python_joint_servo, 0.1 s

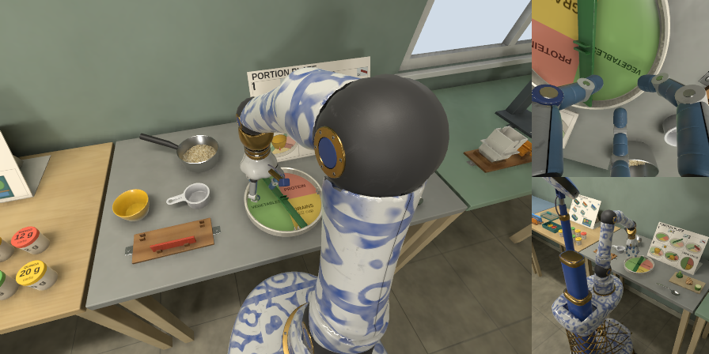R joints -1 8 7 119 -5 50 -76, 435 35 86, 6 -4 -100, 5 100 -4, 45, tips 0 -31 147, 27 15 146, -27 15 147. Torso joints 462. Base. Head -15 49. Camera 15 131 632, 63 -17 -76, -26 -97 0
arm.servo_j([-0.020, 0.137, 0.115, 2.074, -0.086, 0.880, -1.331])
arm.gripper.move(0.045)
arm.move_thumb(0.000, -0.031, 0.147)
arm.move_index(0.027, 0.015, 0.146)
arm.move_middle(-0.027, 0.015, 0.147)
torso.move(0.462)
base.move(0.000, 0.000, 0.000)
head.move(-0.260, 0.861)

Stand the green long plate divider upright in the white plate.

arm.servo_j([0.075, 0.174, 0.097, 2.030, -0.042, 0.905, -1.663])
arm.gripper.move(0.046)
arm.move_thumb(0.000, -0.031, 0.146)
arm.move_index(0.027, 0.016, 0.147)
